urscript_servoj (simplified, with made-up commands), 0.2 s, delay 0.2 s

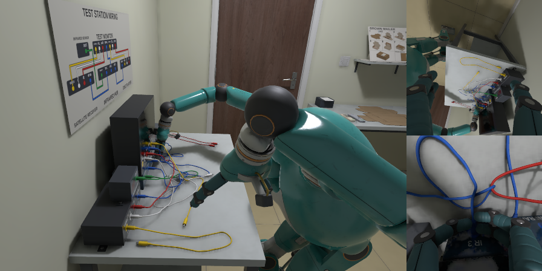R joints 107 75 -86 86 95 -67 -57, 620 -306 32, 19 7 -98, -5 100 6, 4, tips 0 -12 130, 12 8 130, -12 10 132. L joints 144 123 -84 109 -48 102 44, 351 386 298, 12 -41 -90, 96 26 1, 126, tips 0 75 145, 12 -74 147, -12 -74 147. Torso joints 382. Base. Camera 418 820 613, -1 -92 -38, -100 0 4
right: servoj([1.8736, 1.3035, -1.4931, 1.4958, 1.6658, -1.1667, -1.0024])
right: rq_move(248)
right: set_thumb([0.000, -0.012, 0.130])
right: set_index([0.012, 0.008, 0.130])
right: set_middle([-0.012, 0.010, 0.132])
left: servoj([2.5072, 2.1419, -1.4677, 1.9095, -0.8410, 1.7835, 0.7652])
left: rq_move(0)
left: set_thumb([0.000, 0.075, 0.145])
left: set_index([0.012, -0.074, 0.147])
left: set_middle([-0.012, -0.074, 0.147])
set_torso([0.382])
set_base([0.000, 0.000, 0.0000])

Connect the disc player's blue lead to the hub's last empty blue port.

right: servoj([1.8743, 1.3045, -1.4924, 1.4970, 1.6682, -1.1695, -1.0023])
right: rq_move(217)
right: set_thumb([0.000, -0.019, 0.129])
right: set_index([0.012, 0.018, 0.130])
right: set_middle([-0.012, 0.018, 0.130])
set_base([0.000, 0.000, -0.0003])
